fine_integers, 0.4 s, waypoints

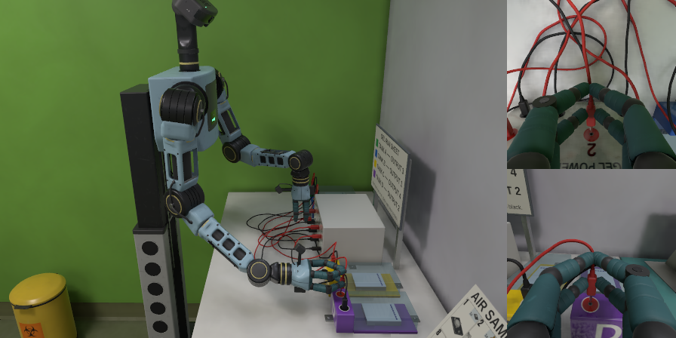R 494 -338 120, 100 1 -3, 1 -100 7, 0, tips 18 -2 130, 19 7 131, -19 11 130, -19 -11 130. L 412 53 98, 2 1 -100, 0 100 1, 0, tips 18 3 130, 19 -8 131, -19 -11 130, -19 11 130. Base. Camera 323 -1250 763, -6 94 -34, 100 5 -2
49447,-33821,11956,22273,917,21561,0,1838,-226,13043,1857,673,13088,-1857,1123,13045,-1857,-1074,13020,41163,5327,9763,-4,31222,106,0,1843,334,13037,1857,-840,13139,-1857,-1143,13004,-1857,1050,12996,0,0,0

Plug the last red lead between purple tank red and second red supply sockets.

49334,-33764,10894,22305,900,21508,0,1843,2924,10503,1857,-3718,8995,-1857,-3265,9359,-1857,3171,9352,42185,5305,9822,-169,31141,41,0,1841,-2819,10513,1857,3597,9099,-1857,3115,9357,-1857,-3212,9345,-27,-3,-2
